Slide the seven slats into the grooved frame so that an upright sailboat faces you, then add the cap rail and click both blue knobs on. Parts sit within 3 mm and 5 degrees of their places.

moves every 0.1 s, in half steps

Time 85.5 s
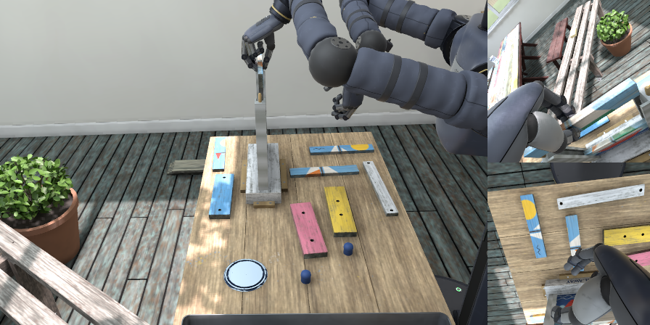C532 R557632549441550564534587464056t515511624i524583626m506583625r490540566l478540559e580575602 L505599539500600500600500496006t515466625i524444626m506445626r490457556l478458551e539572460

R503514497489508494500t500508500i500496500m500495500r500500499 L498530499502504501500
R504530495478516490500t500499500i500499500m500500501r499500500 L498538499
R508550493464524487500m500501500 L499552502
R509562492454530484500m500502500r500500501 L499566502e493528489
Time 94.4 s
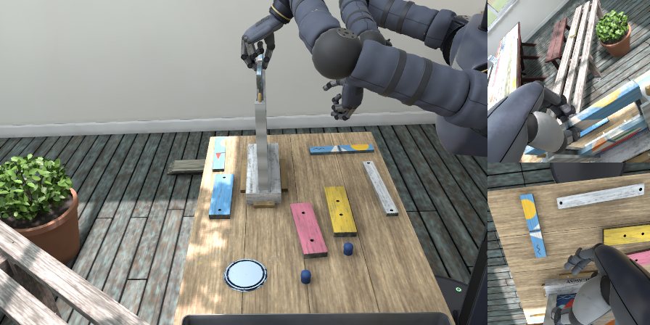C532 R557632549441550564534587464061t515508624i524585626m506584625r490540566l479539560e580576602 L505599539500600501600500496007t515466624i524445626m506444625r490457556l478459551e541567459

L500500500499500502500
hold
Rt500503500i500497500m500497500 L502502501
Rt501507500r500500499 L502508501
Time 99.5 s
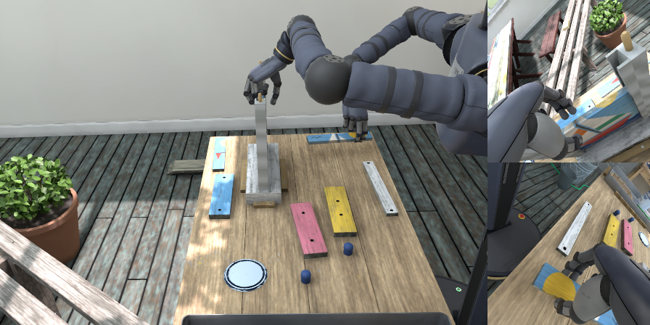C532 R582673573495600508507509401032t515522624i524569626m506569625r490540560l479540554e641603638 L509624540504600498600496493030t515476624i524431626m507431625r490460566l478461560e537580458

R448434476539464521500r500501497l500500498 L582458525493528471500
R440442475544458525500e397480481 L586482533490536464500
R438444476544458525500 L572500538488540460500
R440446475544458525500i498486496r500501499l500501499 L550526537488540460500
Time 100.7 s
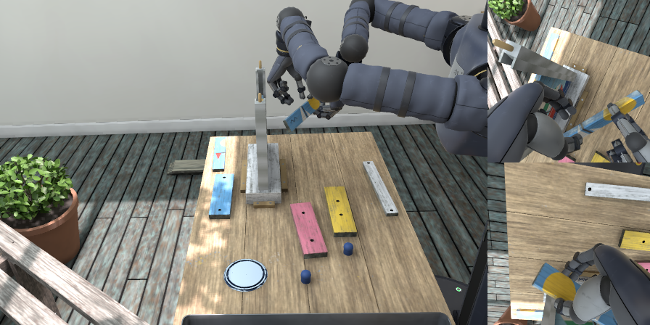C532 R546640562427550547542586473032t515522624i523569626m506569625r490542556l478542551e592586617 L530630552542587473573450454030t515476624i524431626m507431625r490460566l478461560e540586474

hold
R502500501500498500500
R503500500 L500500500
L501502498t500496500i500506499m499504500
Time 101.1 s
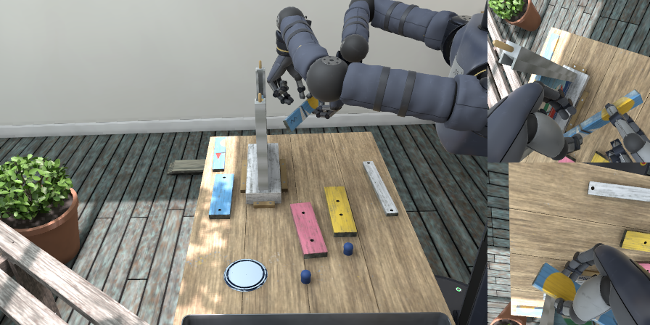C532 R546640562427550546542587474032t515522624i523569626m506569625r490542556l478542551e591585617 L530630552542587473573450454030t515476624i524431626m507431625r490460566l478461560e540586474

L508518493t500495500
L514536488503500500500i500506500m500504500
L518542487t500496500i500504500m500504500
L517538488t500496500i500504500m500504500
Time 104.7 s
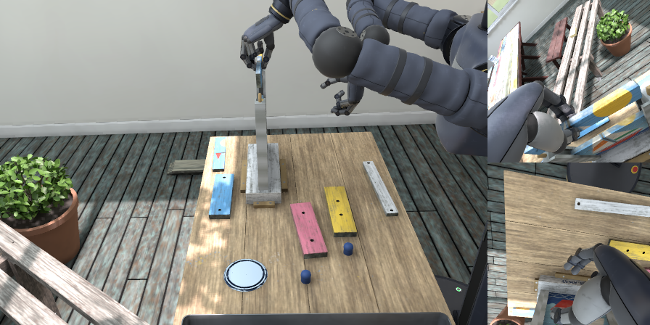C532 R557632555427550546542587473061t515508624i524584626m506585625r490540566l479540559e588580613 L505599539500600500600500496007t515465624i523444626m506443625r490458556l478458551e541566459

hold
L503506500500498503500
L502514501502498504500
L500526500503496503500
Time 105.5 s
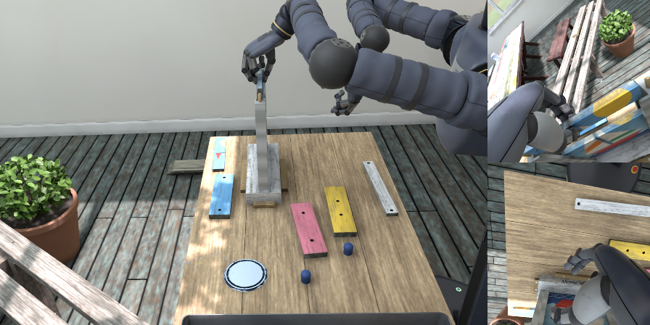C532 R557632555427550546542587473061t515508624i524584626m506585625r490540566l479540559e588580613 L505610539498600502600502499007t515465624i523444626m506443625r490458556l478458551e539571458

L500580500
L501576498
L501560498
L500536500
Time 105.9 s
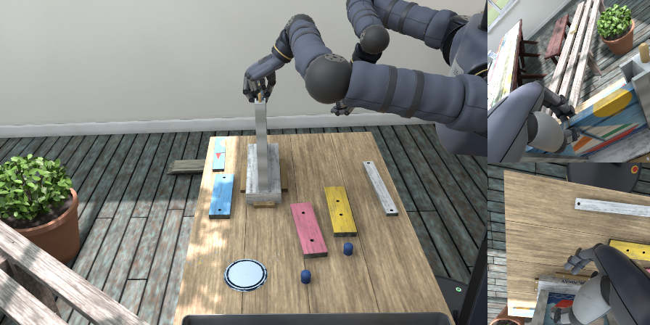C532 R557632555427550546542587473061t515508624i524584626m506585625r490540566l479540559e588580613 L505624539498600502600502498007t515465624i523444626m506443625r490458556l478458551e537578457

L500518500
L500506500
hold
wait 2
Lt502490497i499507497m500504498
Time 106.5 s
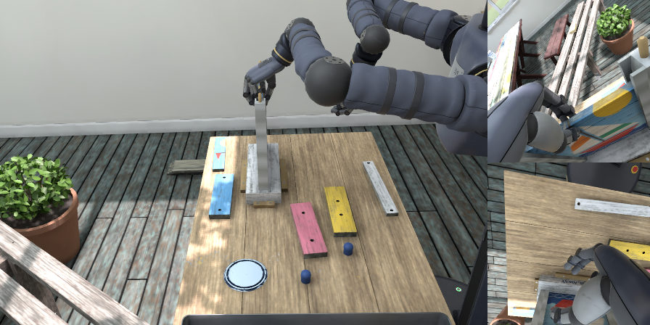C532 R557632555427550546542587473061t515508624i524584626m506585625r490540566l479540559e588580613 L505626539498600502600503498007t515465624i523444626m506443625r490458556l478458551e537580457

L501500498t501500500i500500501m500501500
Lt500501500i500498500m500498500
L500496500t500502500i500497500m500497500
L500482500t500503500i500496499m500496500
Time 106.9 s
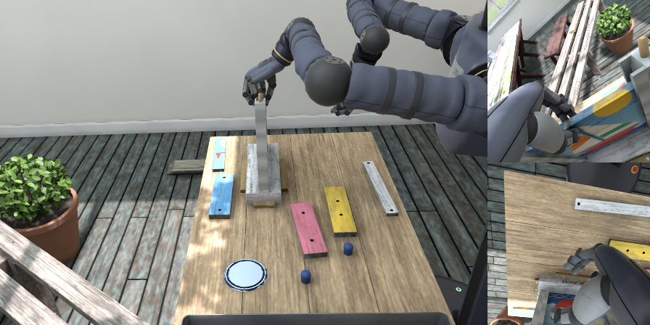C532 R557632555427550546542587473061t515508624i524584626m506585625r490540566l479540559e588581613 L505625539498600502600502498012t515468624i523441626m506441625r490458556l478458551e537580457

L504462498t500508500i500490500m500492500r500501502l500501501
L521442486t500508500i500490500m500491500r500502506l501503503e507464485
L543430468r500501505l501502505
L567432449i501497500r500501503
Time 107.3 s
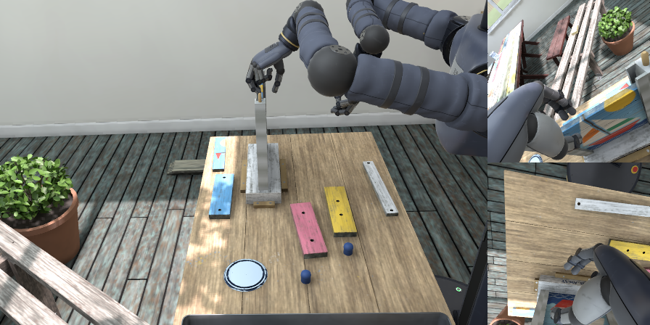C532 R557632555427550546542587473061t515508624i524584626m506585625r490540566l479540559e588581613 L511613535497600502600503498029t515475624i523431626m506432625r490459561l479461555e538573454

L582442433r500500502l500500502
L585456420r500500502l500499503e511468432
L579470412r500500502e521454419
L556500401r500500502l500500503e522472405
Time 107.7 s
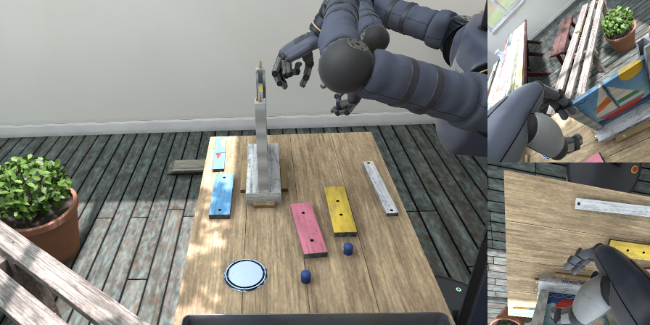C532 R557632555427550546542587473061t515508624i524584626m506585625r490540566l479540559e588581613 L526605520497600502600503498030t515476624i524431626m506431625r490460563l478460557e541566439

L529532393r500500502e519508397
L496562399r500500502
L468582413r500500502
L454592427l501500501
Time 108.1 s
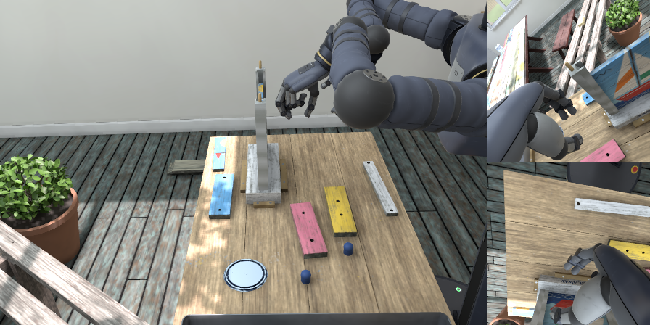C532 R557632554427550546542587474061t515508624i524584626m506585625r490540566l479540559e588581613 L525618498498600502600503498030t515476624i524431626m506431625r490460565l478461559e544572418

L450588437
L459570452
L471550466
L484526482
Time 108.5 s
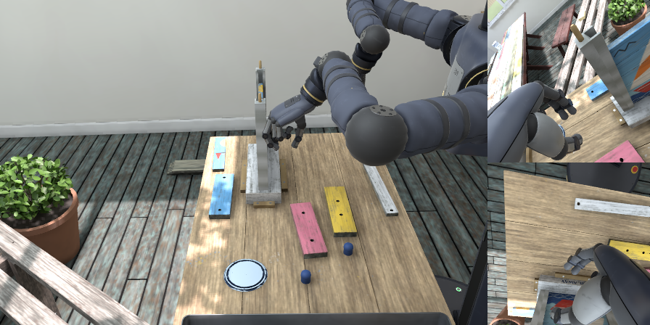C532 R557632555427550546542587473061t515508624i524584626m506585625r490540566l479540559e588581613 L518631489498600502600502498030t515476624i524431626m506431625r491460566l479461560e547582406

L494510495
hold
hold
hold
hold
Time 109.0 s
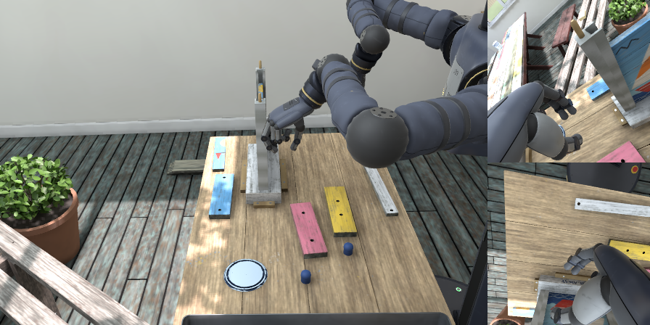C532 R557632555427550546542587473061t515508624i524584626m506585625r490540566l479540559e588580613 L517632488498600502600502498030t515476624i524431626m506431625r491460566l479461560e547583406

B500500505
B500500519
B500500538
L499500494 B500500552
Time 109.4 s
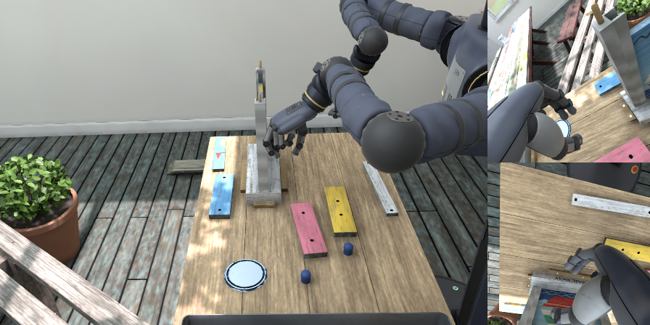C532 R554632550424550542544587476061t515508625i524584626m506585625r490540566l479540559e582580610 L518632482498600501600502504030t515476624i524431626m506431625r491460566l479461560e552583401

R498498493 B500500554
B500500545
R502500501 B500500528
hold
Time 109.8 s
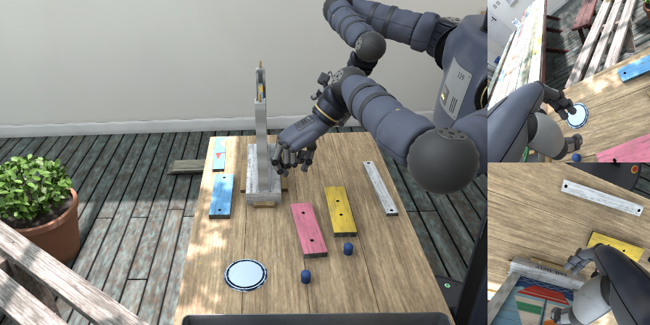C532 R548632536419550532547587482061t515508624i524584626m506585625r490540566l479540559e568580600 L521632463497600502598502517030t515476624i524431626m506431625r491460566l479461560e566583388

L501498508
hold
R500500500
hold
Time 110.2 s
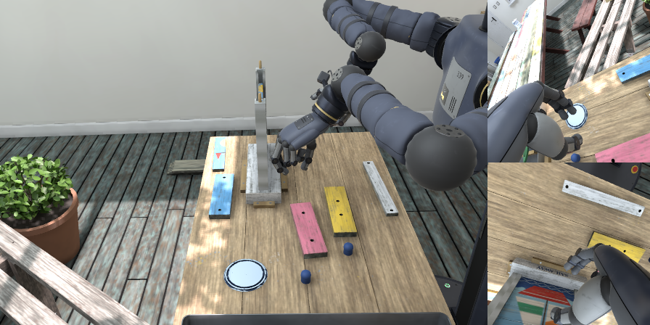C532 R548632537419550532547587482061t515508624i524584626m506585625r490540566l479540559e568580600 L521632464497600501599502517030t515476624i524431626m506431625r491460566l479461560e566583389

hold
hold
hold
R491492505494510501500t500501500m500499500
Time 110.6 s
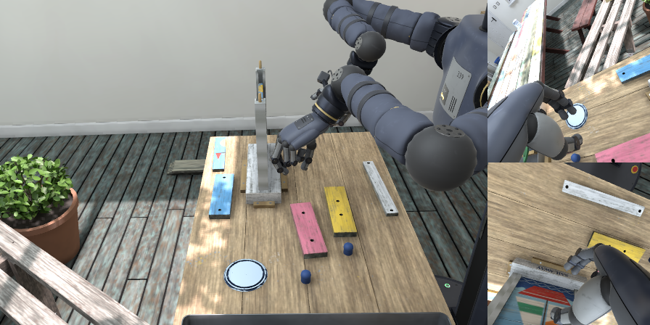C532 R548632537420550532546587481061t515508625i524585626m506585625r490540566l479540559e568581600 L521632464497600501599502517030t515476624i524431626m506431625r491460566l479461560e566583389

R480484509488522503500t500508500i500497500m500496500r500500499
R467476519478538505500t500503500i500498500m500497500r500500501
R457468525472550506500t500508499i500496499m500496499r500500499
R451464530468554505500t500499500i500499500m500500499r500500501
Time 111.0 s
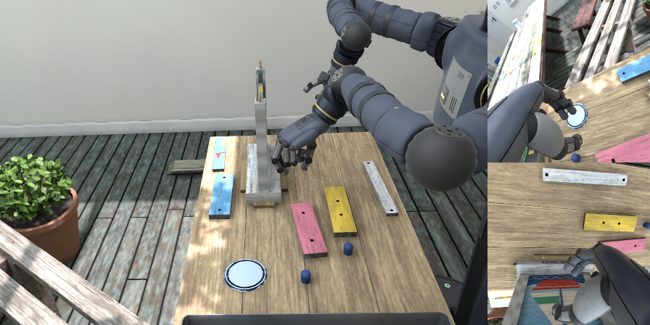C532 R540627542430554546534582455051t515515624i524581625m506581625r490540566l479540559e571581605 L521632464497600501599502517030t515476624i524431626m506431625r491460566l479461560e566583389

R449462528467556507500m500501500
R449462528467556507500i500501500
R449462528468556508500
R448462530468556508500
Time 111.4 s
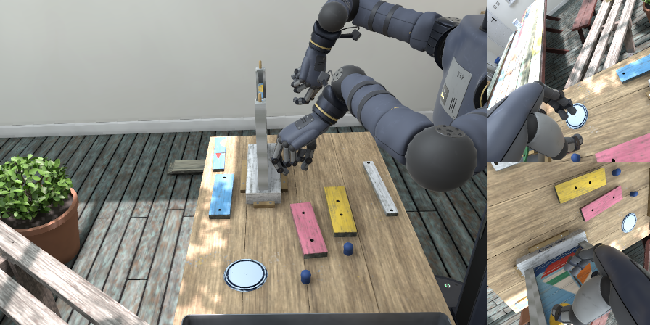C532 R530619548449564557505568427055t515512625i524582625m506582625r490540566l479540559e576581610 L521632464497600501599502517030t515476624i524431626m506431625r491460566l479461560e566583389

R448462533468556508500e517492517
R448462533467556507500
R449460531467556507500
R449460531469556506500
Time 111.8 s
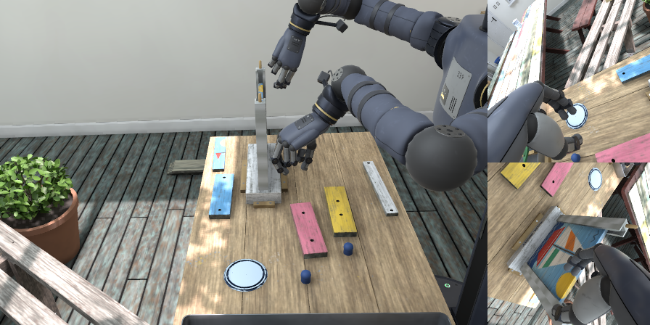C532 R520611555470577557469549418055t515512625i524582625m506582625r490540566l479540559e579580613 L521632464497600501599502517030t515476624i524431626m506431625r491460566l479461560e566583389

R448462533469556506500
R447462534468556508500
R447462537468556508500
R446464539468556508500
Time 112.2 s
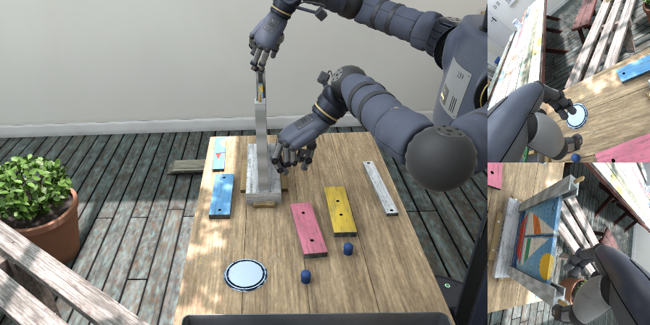C532 R509604562488588546435528429055t515512625i524582625m506582625r490540566l479540559e579580613 L521632464497600501599502517030t515476624i524431626m506431625r491460566l479461560e566583389

R441466542468556508500
R434470547468556508500e497492495
R427474552468556505500e493490489
R417480559469556506500
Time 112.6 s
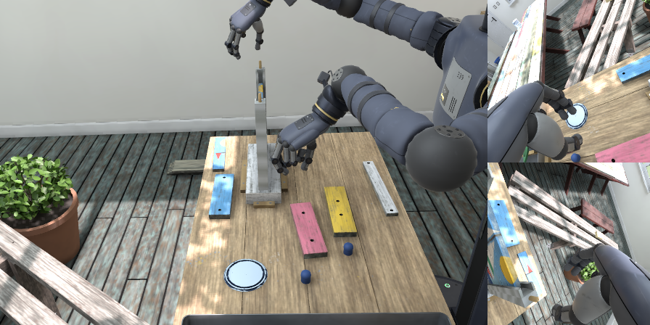C532 R495598572500597526410511458055t515512625i524582625m506582625r490540566l479540559e578579612 L521632464497600501599502517030t515476624i524431626m506431625r491460566l479461560e566583389

R407488564468554508500
R402506568471550507500
R405530567475544506500
R421564554481536505500
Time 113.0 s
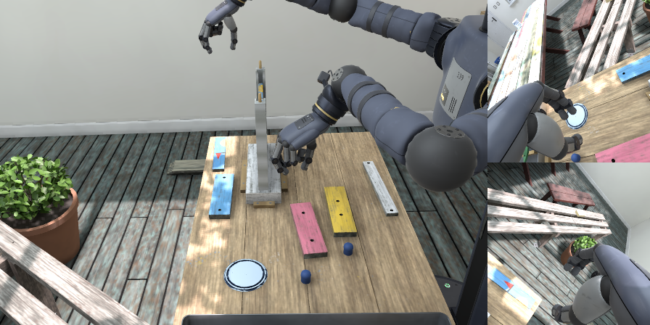C532 R476601585502600504400502491055t515512625i524582625m506582625r490540566l479540559e572580605 L521632464497600501599502517030t515476624i524431626m506431625r491460566l479461560e566583389

R442594541486526504500
R467616522495514503500e499552507
R487626510e505554517
R496628502e511556519
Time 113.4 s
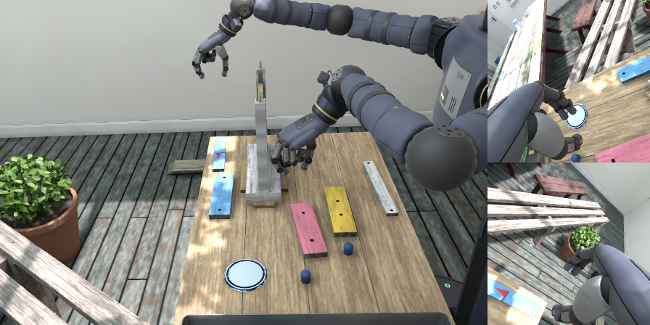C532 R469626590500600500400500500055t515512625i524582625m506582625r490540566l479540559e570590605 L521632464497600501599502517030t515476624i524431626m506431625r491460566l479461560e566583389

R500628500499500502500
R501626498
R501626498500500500500
R501626498
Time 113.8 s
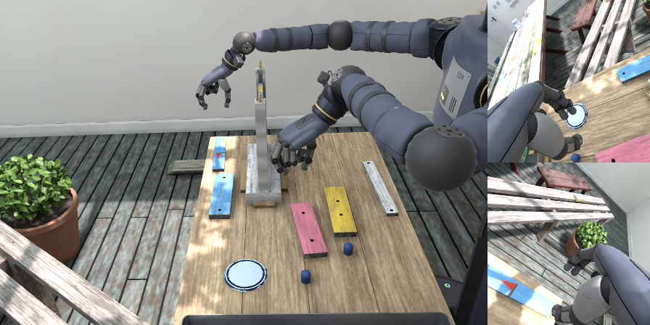C532 R469649589500600500400500500055t515512625i524582625m506582625r490540566l479540559e572603606 L521632464497600501599502517030t515476624i524431626m506431625r491460566l479461560e566583389

R500626500
R498618499e495548481
R500608500e496542479
R501580498e497534482
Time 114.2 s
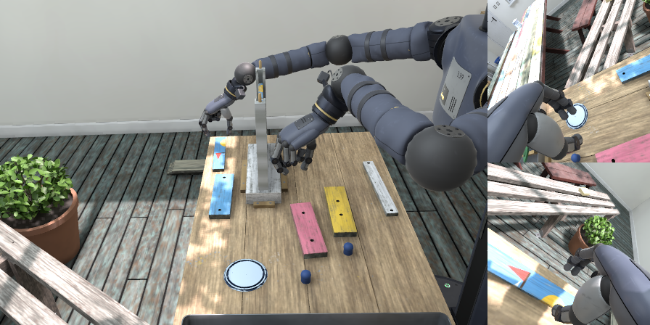C532 R469677589500600500400500500055t515512625i524582625m506582625r490540566l479540559e571613603 L521632464497600501599502517030t515476624i524431626m506431625r491460566l479461560e566583389

R503554500e500526487
R500524500e498510493
hold
hold
hold
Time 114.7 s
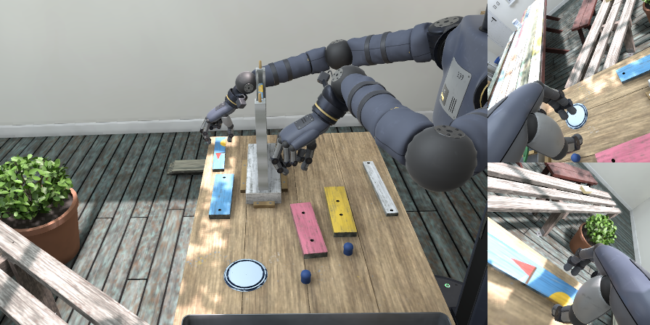C532 R469682589500600500400500500055t515512625i524582625m506582625r490540566l479540559e571616601 L521632464497600501599502517030t515476624i524431626m506431625r491460566l479461560e566583389

hold
hold
hold
R500498500
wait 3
R501512498t500505500i500495500m500495500
R504522498
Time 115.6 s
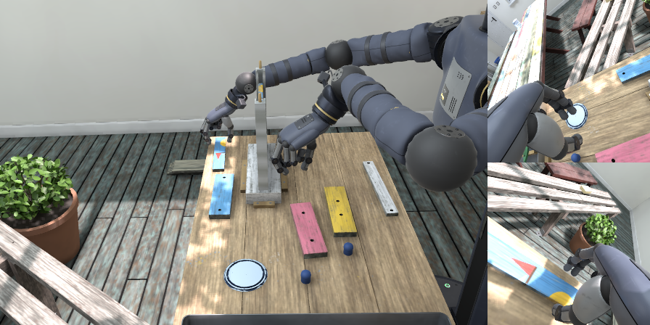C532 R469683589500600500400500500050t515514625i524580625m506580625r490540566l479540559e571617601 L521632464497600501599502517030t515476624i524431626m506431625r491460566l479461560e566583389

R504526498t500505500i500495500m500495500
R501522498t500504500i500495500m500495500
R500514500t500504500i500495500m500495500
R500504500t500504500i500495500m500495500
